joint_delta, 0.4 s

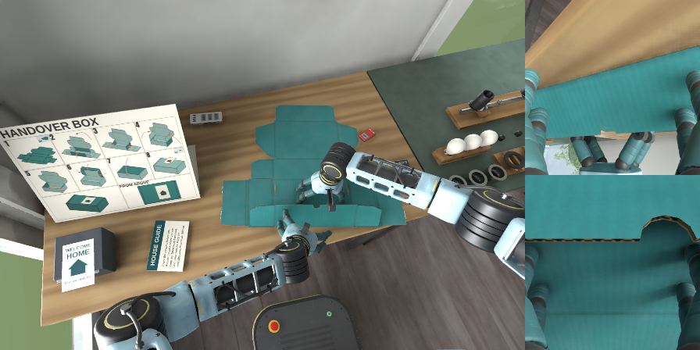R joints 49 10 -75 56 52 -73 -33, 494 -67 794, 1 0 -100, 18 98 0, 112, tips 19 -67 131, 19 66 131, -19 66 131, -19 -67 131. L joints 39 36 -92 106 10 -49 -35, 393 15 825, 46 -36 -81, 62 78 0, 112, tips 19 66 131, 19 -66 131, -19 -66 131, -19 65 132. Torso joints 805. Base. Camera 221 182 1607, 41 -10 -91, -19 -98 2

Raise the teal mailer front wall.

R496486496470498513491500t500503501i500502499m500502499r500503501 L507495500485513510491500t500500500r500504499 T499 B500500500
